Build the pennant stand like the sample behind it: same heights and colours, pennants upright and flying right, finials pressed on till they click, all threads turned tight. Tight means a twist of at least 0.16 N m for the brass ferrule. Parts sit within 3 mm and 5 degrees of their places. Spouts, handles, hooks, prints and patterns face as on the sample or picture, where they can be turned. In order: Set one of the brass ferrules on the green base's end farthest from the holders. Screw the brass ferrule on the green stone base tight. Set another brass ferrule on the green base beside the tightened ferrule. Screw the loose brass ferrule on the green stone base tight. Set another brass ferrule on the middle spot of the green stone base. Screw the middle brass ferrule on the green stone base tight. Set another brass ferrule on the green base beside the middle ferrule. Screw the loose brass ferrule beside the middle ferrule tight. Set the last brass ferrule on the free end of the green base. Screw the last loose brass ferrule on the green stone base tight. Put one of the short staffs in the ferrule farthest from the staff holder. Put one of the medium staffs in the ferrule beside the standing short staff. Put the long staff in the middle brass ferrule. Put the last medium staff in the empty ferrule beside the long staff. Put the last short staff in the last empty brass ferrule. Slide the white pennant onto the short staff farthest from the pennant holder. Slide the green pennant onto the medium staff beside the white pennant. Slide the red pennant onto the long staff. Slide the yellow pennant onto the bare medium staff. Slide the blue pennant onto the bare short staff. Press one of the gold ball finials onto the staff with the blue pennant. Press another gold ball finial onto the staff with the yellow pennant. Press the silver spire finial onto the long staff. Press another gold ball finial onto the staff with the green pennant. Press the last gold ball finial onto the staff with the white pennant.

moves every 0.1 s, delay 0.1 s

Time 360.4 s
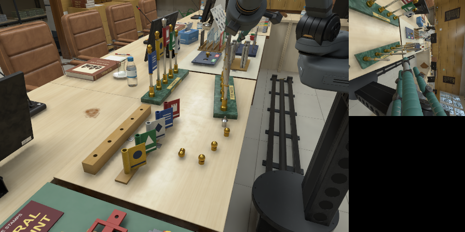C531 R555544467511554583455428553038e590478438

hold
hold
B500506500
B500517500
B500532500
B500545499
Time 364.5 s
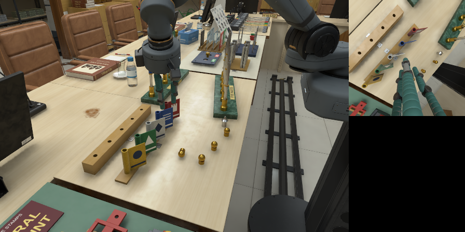C531 R494588424504597525543476587034e544491415

R476524502487513504500
R478522503488513503500
R482517502491510503500
R488512501493506502500
R494506500496503501500
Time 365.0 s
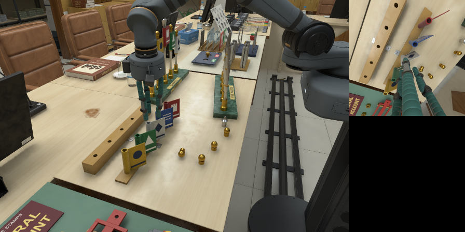C531 R482600425501600504563496577034e535501425

R497502500
R499500499
hold
hold
hold
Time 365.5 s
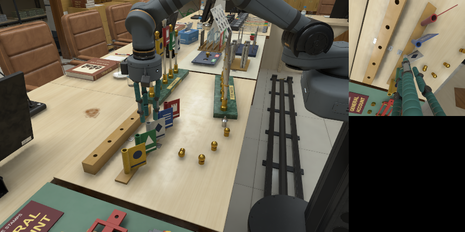C531 R480602425500600500565500576034e533503426

R500504499
R500509499
R499515498500499500500
R499519498499498501500
R500518498
